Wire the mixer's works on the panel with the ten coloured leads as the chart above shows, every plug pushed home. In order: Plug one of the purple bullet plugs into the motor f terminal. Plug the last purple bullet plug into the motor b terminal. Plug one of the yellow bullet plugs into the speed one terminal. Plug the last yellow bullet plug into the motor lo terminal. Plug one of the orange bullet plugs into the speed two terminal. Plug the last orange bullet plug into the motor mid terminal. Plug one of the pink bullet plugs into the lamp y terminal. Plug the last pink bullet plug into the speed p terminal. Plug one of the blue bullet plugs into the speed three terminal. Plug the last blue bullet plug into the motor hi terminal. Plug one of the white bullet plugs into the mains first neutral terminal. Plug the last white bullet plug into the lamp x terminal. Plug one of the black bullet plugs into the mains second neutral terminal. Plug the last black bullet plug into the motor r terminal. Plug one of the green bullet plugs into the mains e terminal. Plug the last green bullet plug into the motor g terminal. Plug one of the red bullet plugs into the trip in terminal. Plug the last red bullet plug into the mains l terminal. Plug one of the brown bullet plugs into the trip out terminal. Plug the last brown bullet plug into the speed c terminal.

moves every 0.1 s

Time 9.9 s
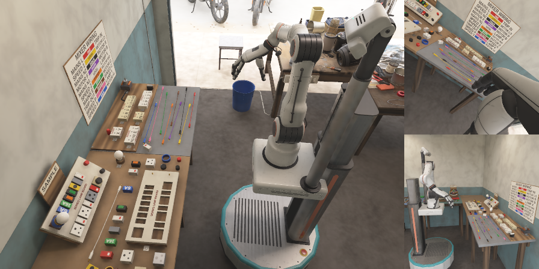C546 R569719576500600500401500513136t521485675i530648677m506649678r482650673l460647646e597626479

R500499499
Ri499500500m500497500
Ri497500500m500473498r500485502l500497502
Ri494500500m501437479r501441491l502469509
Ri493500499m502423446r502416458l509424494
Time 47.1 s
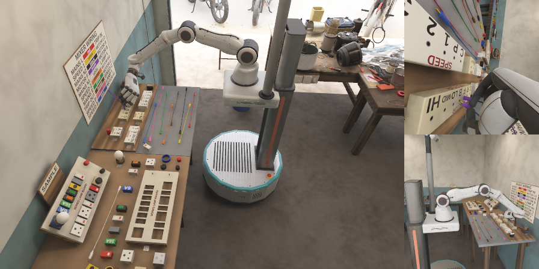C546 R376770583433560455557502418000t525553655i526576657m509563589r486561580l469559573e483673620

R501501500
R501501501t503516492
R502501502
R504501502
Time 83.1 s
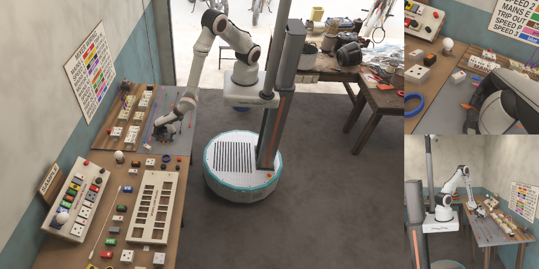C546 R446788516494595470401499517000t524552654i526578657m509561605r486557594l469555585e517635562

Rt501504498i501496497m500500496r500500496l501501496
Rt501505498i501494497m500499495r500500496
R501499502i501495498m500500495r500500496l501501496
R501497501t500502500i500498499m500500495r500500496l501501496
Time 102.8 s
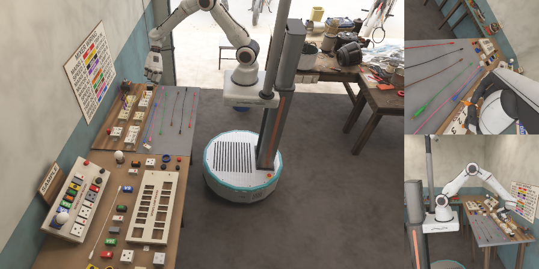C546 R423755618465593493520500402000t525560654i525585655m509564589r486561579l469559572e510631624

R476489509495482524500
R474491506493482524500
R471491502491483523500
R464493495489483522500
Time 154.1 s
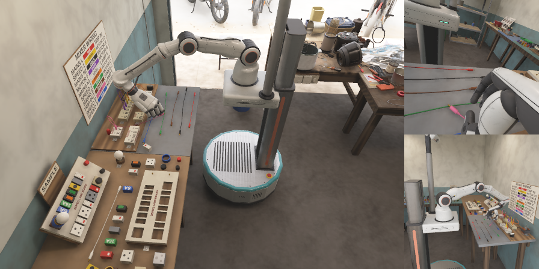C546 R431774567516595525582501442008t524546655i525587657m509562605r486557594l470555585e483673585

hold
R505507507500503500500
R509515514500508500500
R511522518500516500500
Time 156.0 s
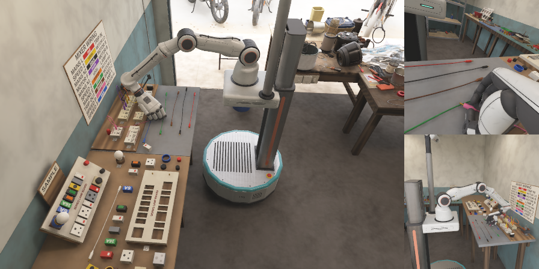C546 R436788574523595519564500423002t525551654i525587656m509562605r486557594l470555585e482672593

R501501501i500501500
Rt500503500
Rt499503500
hold
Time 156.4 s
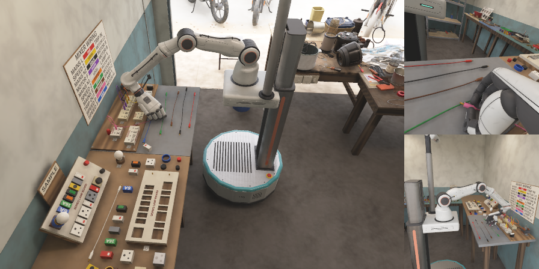C546 R435788574522595519564500423000t525554654i525587656m509562605r486557594l470555585e482672593

Rt499502500
Rt500502501
hold
Rt500502501
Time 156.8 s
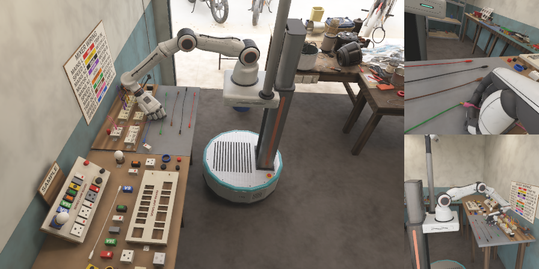C546 R435788574522595519564501423000t525556655i525587656m509562605r486557594l470555585e482672593

Rt500503500
hold
Rt499503500
Rt500500499i500499500
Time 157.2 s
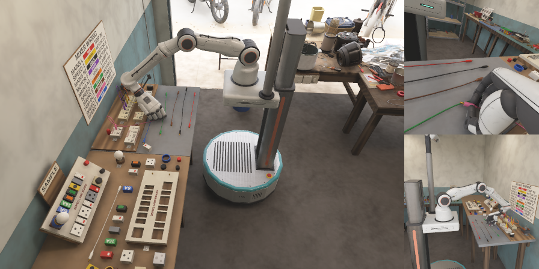C546 R435788574522595519564501423000t525559654i525587656m509562605r486557594l470555585e482672593

Rt500501498i500497499m500500497r500501497l500500498
R501500500m500500496r500500496l500500496
R501498501m500500495r500500496
R501495501m500500496r500501497l500501497
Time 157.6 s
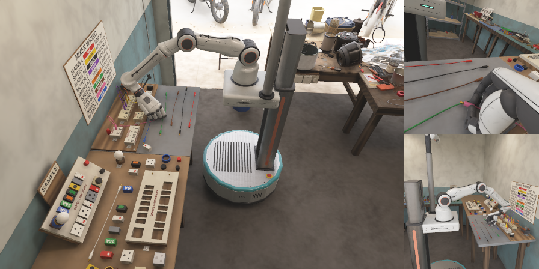C546 R436788574522595520564501423000t525559653i525585655m509562601r486557590l470556581e482672593

R501492501t500501500i500498500m500500497r499501497l500501498
R500489500t500502500m500500496r499501497l501501497
R501487500m500500496r500501496l501501497
R501485501i500498499m500500496r500501496l501501497
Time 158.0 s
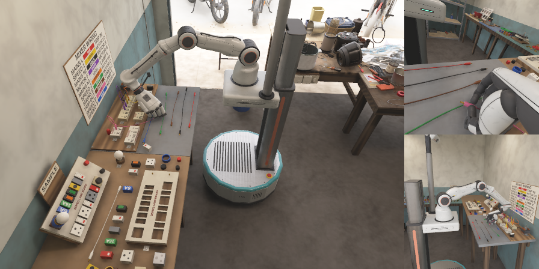C546 R436784574522596520564501423000t525559654i525585656m509562596r486558586l470557578e483669593

R501484501t500502499m500500496r500501496l500501497
R501488501i500497499m500500496r500501496l500501497
R501494501m500501497l500501497
R501498501m500501497r499502498
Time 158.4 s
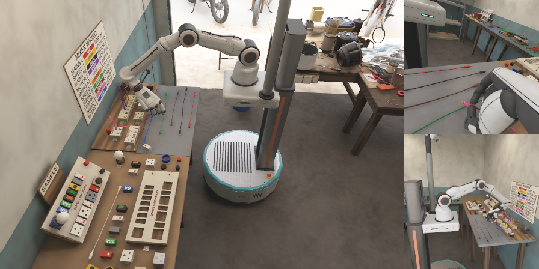C546 R436779574522596520564501424000t525559654i525584656m509563591r486559581l469559574e484666593

Rt500503499
Rm500501499
R501494501499500501500t501505498i501496498r500501499
R500484502498500503500i501495498l500500499
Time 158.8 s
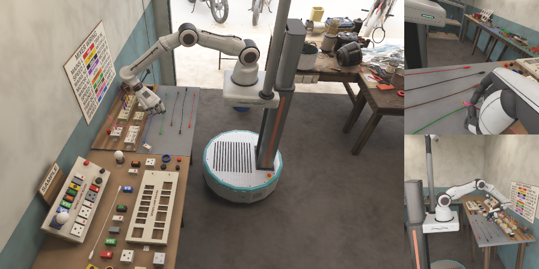C546 R435778574521596519564501424000t525559654i525584656m509564590r486561581l469559573e484665593

R499478504493500508500t500506497m500500499
R498478506487501515500t500505497r500501499
R499481509482501521500t500506496i501494497
R499484510481500523500t501508496i501492497
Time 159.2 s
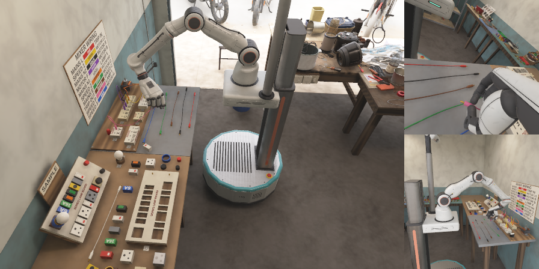C546 R433769576496600499564501423000t525559654i525584656m509564589r486561580l468559572e492647600

R498488510481501523500t501509495i502491496
R497491510481504523500t501508496i502492497l501501500
R497493510482508523500t501506496i501494497
R497494509484511522500t501508496i501493497
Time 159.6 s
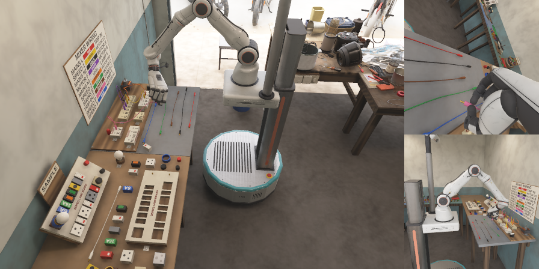C546 R430765579461589475557502418000t525559654i526584656m509564589r486561580l469560572e503634609

R497495509486514522500t501509495i501492496
R497496508488518522500t501511494i502490495
R496496507491520519500t502512493i502489494
R495497507494521516500t502513493i502488494
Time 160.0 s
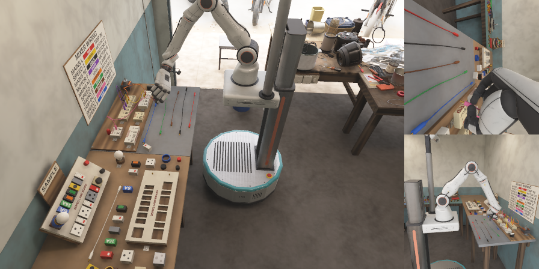C546 R427763582434571476535501406000t525559654i526584656m509564589r486561580l469560572e510628615

R493498506496522513500t502514493
R493498506498524509500
R492498505500525506500
R491497505500526503500
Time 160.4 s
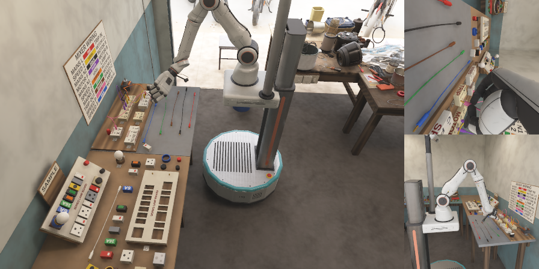C546 R422762587420560505494501400000t525560654i525584656m509564589r486561580l469560572e513625612

R491497505500526501500
R490497505500525501500
R489498505501525501500
R489498506501524501500
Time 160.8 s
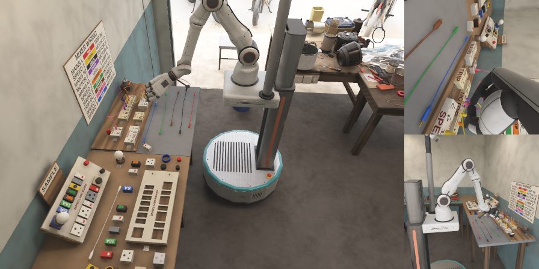C546 R418761591428560535457501410000t525560654i525584656m509564589r486561580l469560572e515624603

R487498507500524501500
R484499509500525501500
R480504514501519501500
R475509520501511501500
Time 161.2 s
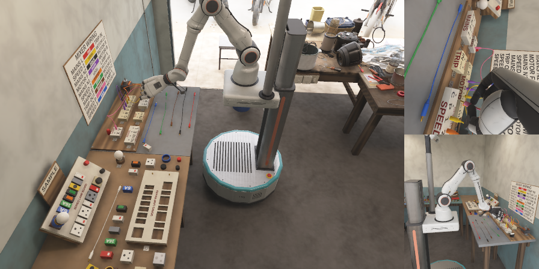C546 R411763598442561555432501427000t525560654i525584656m509564589r486561580l469560572e513626595

R477512519500505501500
R486514511500502502500
R494510504
R498503501
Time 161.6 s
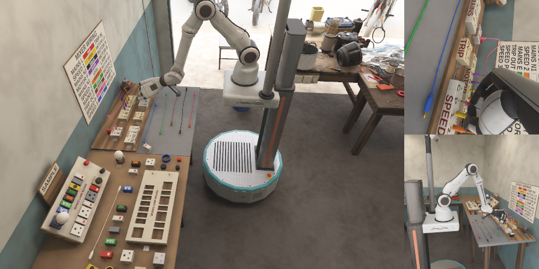C546 R406768603444560557429501429000t525560654i525584656m509564589r486562580l469560572e506632596

Rt501509494i502492496
Rt500506497i501494498r500500499l500500499
hold
Rt500506497
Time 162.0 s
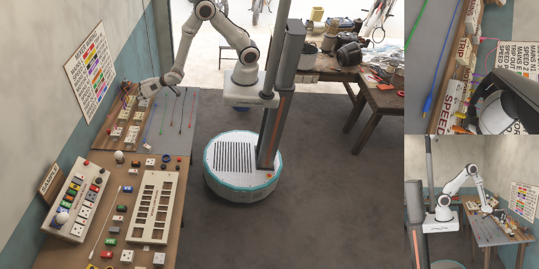C546 R406768603443560557429500429000t525560654i525584656m509564589r486561579l468560572e505632597

R500499499l501500500
hold
hold
R500500500
R498502501
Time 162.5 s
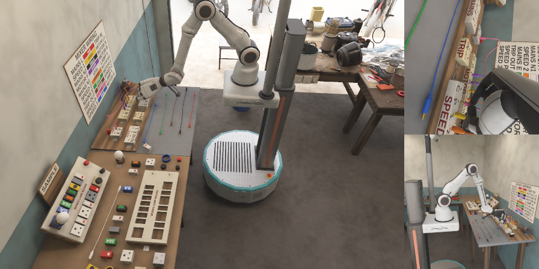C546 R405768603443560557429500429000t525559654i525584656m509564589r486561579l469560571e505632596

R496504502
R496504503
R497503502
R497502502
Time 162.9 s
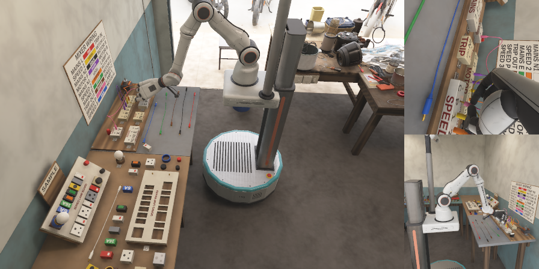C546 R403770604443560557429500429000t525559654i525584656m509564589r486561579l469560571e503634597

R498502501
R501502501
R505501500t501507497i501493497
R506500500t502508496i502492496l500500501
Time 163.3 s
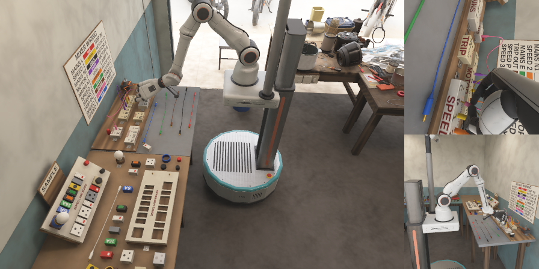C546 R403771604443560557429500429000t524560654i525584657m509564589r486561579l469560571e503635597

R505500499t502510495i502490495
R504500498t502511494i502489494
R505500498501500502500t502513493i502487494
R505500497501500503500t503514492i503486493
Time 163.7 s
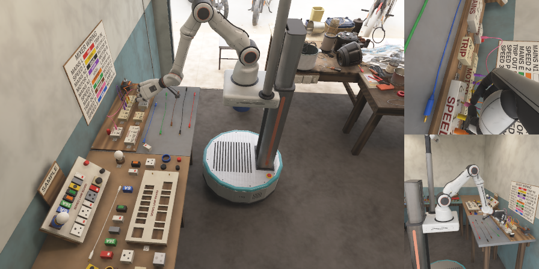C546 R404771603442559557429499429000t524560654i525584656m509564589r486561579l468560572e503635596

R505501497501500503500
R505501497501500503500
R505500497500500503500
hold
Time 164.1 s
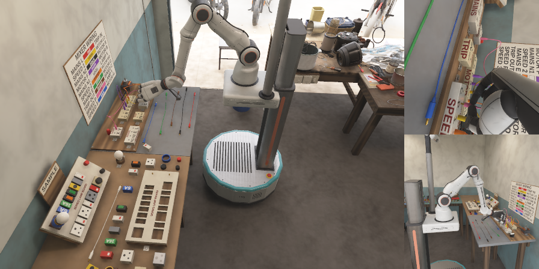C546 R405771602440555557430497429000t523560655i526584657m509564589r486561579l468560572e502636595

hold
hold
R502501500t505522487i504479488m500500501r499500501l501499501
R503502500t506528482i505473483
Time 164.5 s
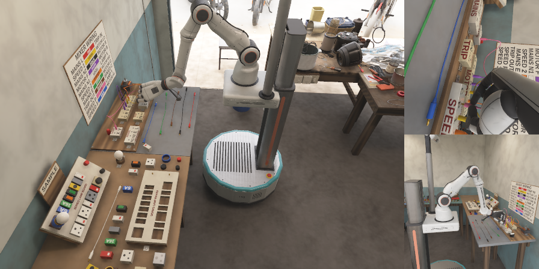C546 R405771602439555557430496429000t523560654i525584657m509564589r486561579l468560572e502636595

R503503500t507529481i506472482l501500500
R503506499m500500499r500500499
R503508499t507529480
R504509500
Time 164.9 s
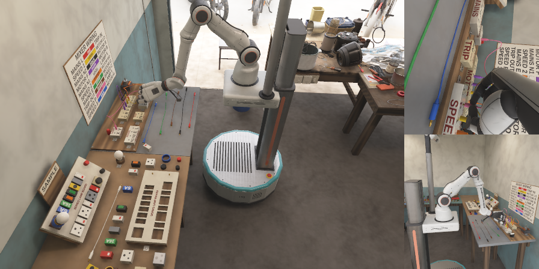C546 R406772601439555557430496429000t522560654i526584657m509564589r486561580l469559572e501637594

R505511500
R505512500
R506513500
R506510500
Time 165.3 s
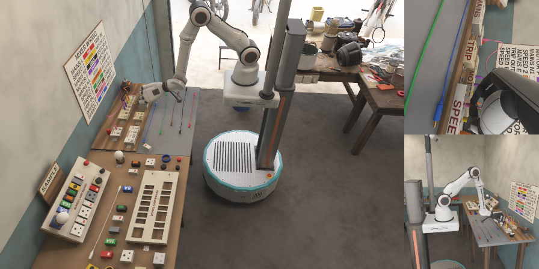C546 R406774601439554557430495429000t520561654i525585657m509564589r486561579l469559572e499639594

R505511500
hold
R504510501
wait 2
R502505500t509524484i506473483m500500501r500500501l500500501
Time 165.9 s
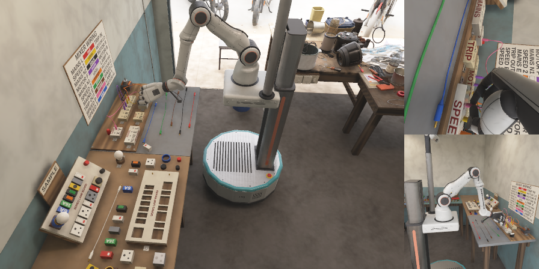C546 R406774601439555557430495429000t520561654i525585657m509564589r486561579l469559572e499639594

R500501500t507510493i503484491m500499507r500497504l501499502
R500500500t505492500i501498498m500497511r500499507l501498506
R502499499t504485501i500503499m500499509r500498508l501497507
R509496495t503485501i499505500m500500506r500499506
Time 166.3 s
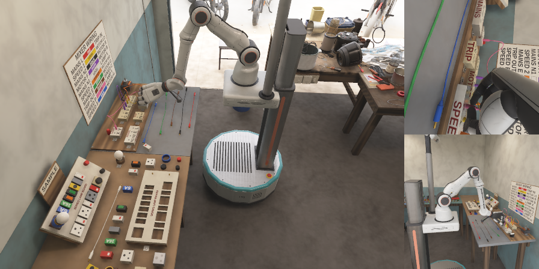C546 R407774601440556557430496429001t524551654i526585656m509561599r486559587l469557579e500638594

R516491490500499500500i499506501m500500503r500499503
R522485488498492497500t500497500i499502500m499500503r500500503l501500502
R525484491495485493500t500501500m499500503r500500503l501500502
R520488498495483492500i500499500m500500503r500500503l501500502
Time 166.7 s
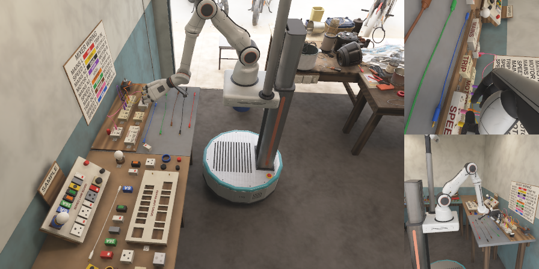C546 R416768595435561546441497419009t524545654i525589656m509561603r486558591l470556582e507630596

R513494502496483492500m500500503r500500502l500500503
R510497503497483493500r500499502
R510497504497482493500
R511498506497482493500r500499501
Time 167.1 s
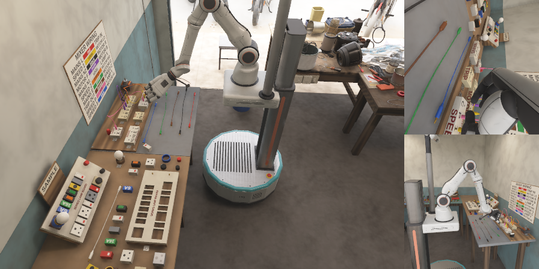C546 R420768595432569526464500407008t524546655i525588657m509561605r486557593l469556584e512626606

R511499508498482493500l501499500
R514502511499483493500
R520506517499483493500
R522509519499487495500
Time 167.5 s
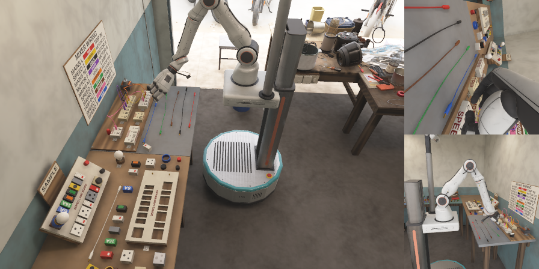C546 R427769600434575508488501401008t524546655i525588657m509561605r486557594l470555584e514626615

R518509517
R511506511
R505503505
hold
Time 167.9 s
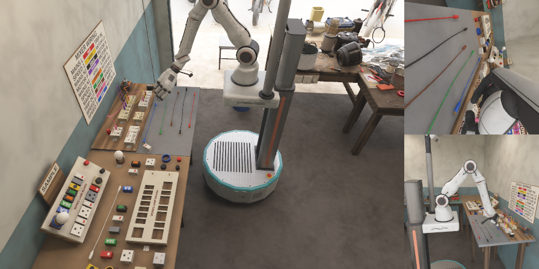C546 R431772603435576506491501400008t524546655i525588657m509561605r486557594l470555584e513627620

hold
hold
R492502498t500504500i501495500
R484505496
R480508495t500504500i501495500
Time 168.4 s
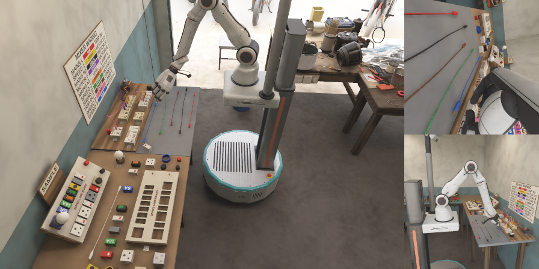C546 R427773603435576507491501400003t524549655i526585657m509561605r486557594l470555584e511629619

R480510495t500503500i500495500
R483515496i500495500
R487519497t500503500i500495500
R493519498t500503500i501494500
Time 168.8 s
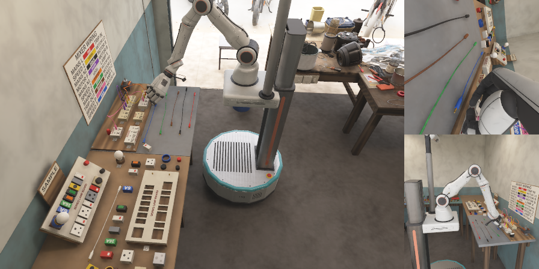C546 R419780601436576507491501400000t524552655i526580657m509561605r486557594l470555584e504635619

R499516499t500504500i501494500
R505510500t500504500
R510504499t500504500
R512500499t500504500
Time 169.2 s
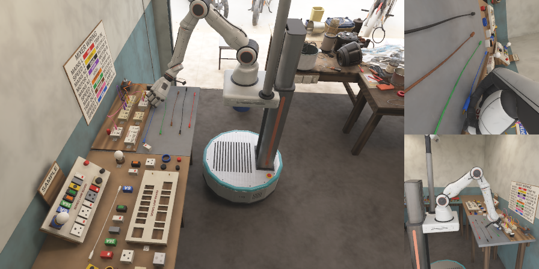C546 R420785600435576506491501400000t524556655i527575658m509561605r486557594l470555584e501639619

R512500499t500500499i500498499
R511500500t500502498i500496498m500501498r500500498l500501498
R510499500m500500496r500500496l500501497
R507499499m500500495r500500496l501500496
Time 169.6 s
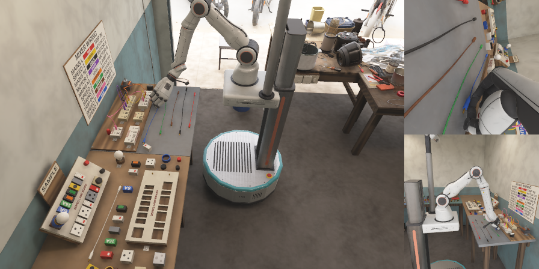C546 R425785600435576507491501400000t524556654i527574657m509562603r486557592l470556583e502637620

Rm500500496r500500496l501501496
Rm500500496r500501497
Rr500501497l500501498
Rm500500498r500501498
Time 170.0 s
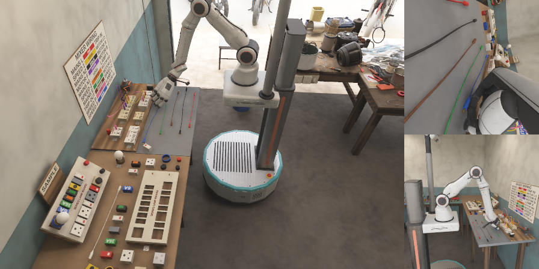C546 R425785600435576507491501400000t524556654i527573657m509562598r486557588l470557579e502637619

Rt500501499i500499499
hold
R502499501
hold
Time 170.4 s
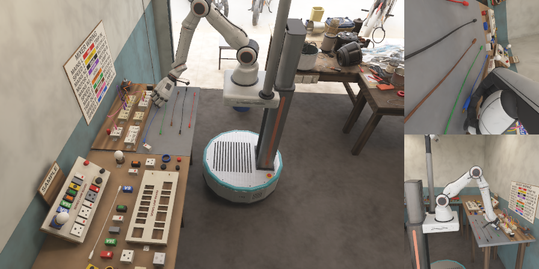C546 R426785600435576507491501400000t524556654i527574657m509562597r486558586l470557578e502637619

hold
hold
R500492499500498498500
R500485499500495496500t500499500i500503500m499500502r500500501l500500501
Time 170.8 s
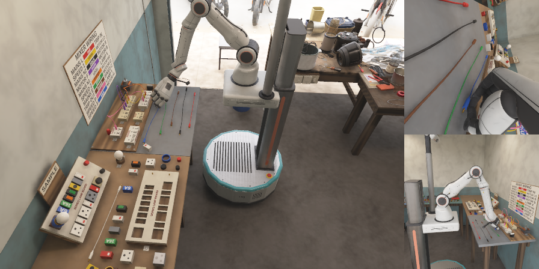C546 R426784600436577506492501400000t524556654i527574657m509562597r486558586l470557578e503636619

R500486499501489493500t500493500i499509500m499500503r500500503l501499503
R499491500501485491500t500490501i498513500m499502505r499501505l500499506
R498493500501483489500i498511500m500500503r499501505
R499493499503480487500i499507500m500500503r500500503
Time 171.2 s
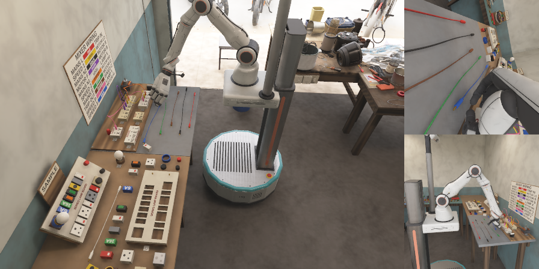C546 R426780599446584495513502401006t524547655i525586657m508563602r486558591l469556583e504635620

R499494499505478485500m500500502r500499502
R499495499506477485500i500501500m500500503
R499496498508476485500r500499501
R500496497510475485500m500499502
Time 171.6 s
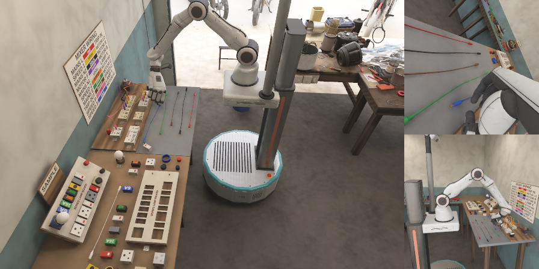C546 R426778597468594488547504412009t524545655i525589657m509562605r486557593l469556584e498642617

R500496496511475486500
R500496496513476488500
R500497495514476489500
R501497494514475491500
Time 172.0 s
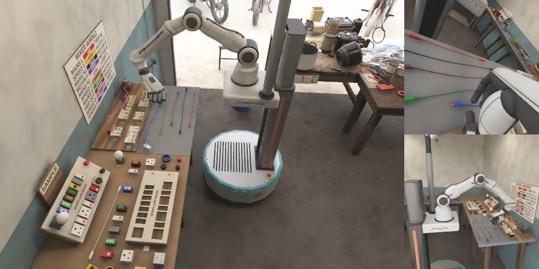C546 R427777596487599496574507433008t524546655i525589657m509561606r486557594l469556584e489653608

R502498494515476492500
R502497493516476494500
R503497492516476495500
R504497492515478497500
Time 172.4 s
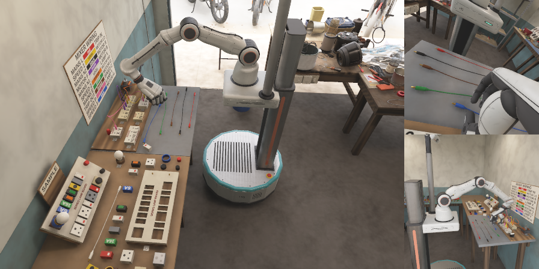C546 R428776594497598518595509470008t524546655i525589657m509561606r486557594l469556584e486660595

R504497492513482498500
R505496490509489499500
R505496488505494500500
R504497493
